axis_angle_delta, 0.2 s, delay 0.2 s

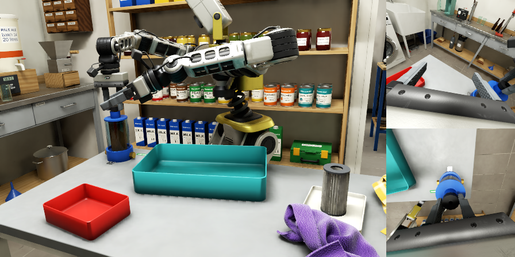R 520 44 195, 0 -1 -100, 76 -65 1, 37. L 574 253 255, 83 -39 -39, -43 -90 0, 110. Base. Camera 759 1150 421, -43 -86 -28, -89 46 -5

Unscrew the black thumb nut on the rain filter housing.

right position: 0.1 0.0 0.0; rotation: 0.01 0.01 1.00 52.6; gripper: 2.7
left position: 0.0 0.0 0.0
base: 0.0 0.0 0.0
